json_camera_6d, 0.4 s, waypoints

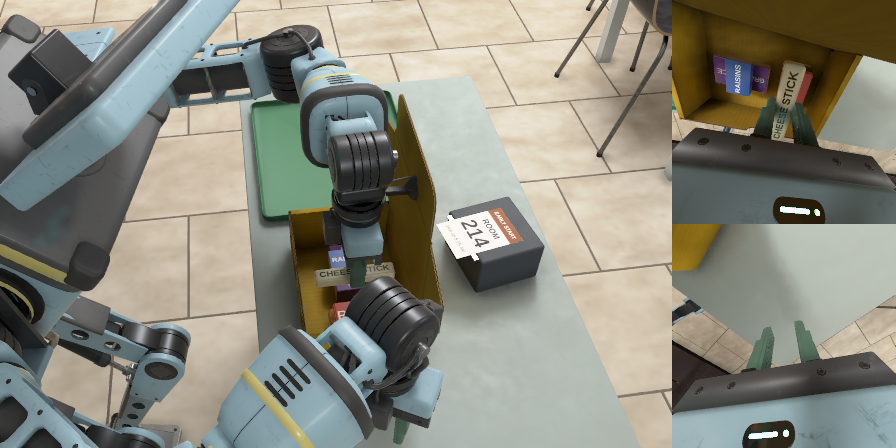R 56 239 853, 1 68 73, 93 27 -26, 30. L 28 66 1029, -1 69 73, 15 72 -68, 23. Base. Camera 916, 0 -69 -73
{"right": {"position": [0.056, 0.239, 0.853], "rotation": [0.373, -0.680, 0.631, 0.928, 0.266, -0.262], "gripper": 0.030}, "left": {"position": [0.028, 0.066, 1.029], "rotation": [0.989, -0.102, 0.109, 0.149, 0.720, -0.678], "gripper": 0.023}, "base": [0.000, 0.000, 0.000]}

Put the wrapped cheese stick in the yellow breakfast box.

{"right": {"position": [0.056, 0.239, 0.853], "rotation": [0.373, -0.680, 0.631, 0.928, 0.266, -0.262], "gripper": 0.030}, "left": {"position": [0.031, 0.081, 1.015], "rotation": [0.989, -0.106, 0.103, 0.148, 0.717, -0.681], "gripper": 0.020}, "base": [0.000, 0.000, 0.000]}
